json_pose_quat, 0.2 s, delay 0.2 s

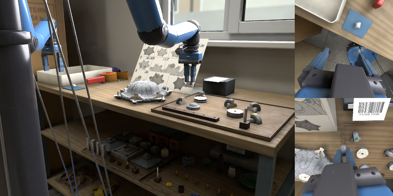R 583 -275 89, 0 -1 -100, -10 -100 1, 17. L 438 414 120, 0 0 -100, 0 -100 0, 94. Base. Camera -498 -594 296, 87 43 -25, 44 -90 -1
{"right": {"position": [0.583, -0.275, 0.089], "rotation": [0.003, 0.999, -0.049, -0.001], "gripper": 0.017}, "left": {"position": [0.438, 0.414, 0.120], "rotation": [0.000, -1.000, -0.001, 0.000], "gripper": 0.094}, "base": [0.000, 0.000, 0.000]}

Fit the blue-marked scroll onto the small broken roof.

{"right": {"position": [0.596, -0.220, 0.095], "rotation": [0.000, 0.953, -0.304, 0.000], "gripper": 0.008}}
